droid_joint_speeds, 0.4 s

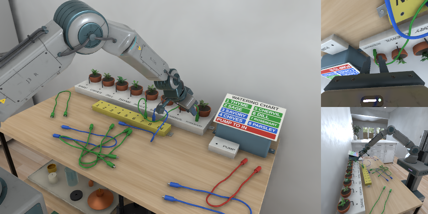R joints 29 50 11 83 -31 10 24, 747 -270 101, 59 -21 -78, 34 94 1, 23. Torso joints 428. Base. Camera -76 -588 625, 75 42 -51, 51 -86 4

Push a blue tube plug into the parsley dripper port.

[-0.11, -0.47, -0.07, 0.55, 0.07, 0.43, 0.46, 0.76, 0.000, 0.000, 0.000, 0.000]
